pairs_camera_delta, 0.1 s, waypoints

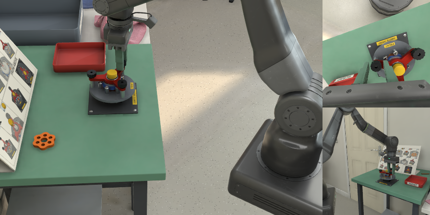R -113 -131 1347, -3 77 64, -15 63 -76, 33. Base. Camera 1705, 3 -77 -64

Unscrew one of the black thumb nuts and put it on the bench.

position x=+0 y=+0 z=+0 rotation rx=+0.0 ry=-0.7 rz=-0.5 grip=-17 | base forward=+1 left=+0 turn_left=+0.0
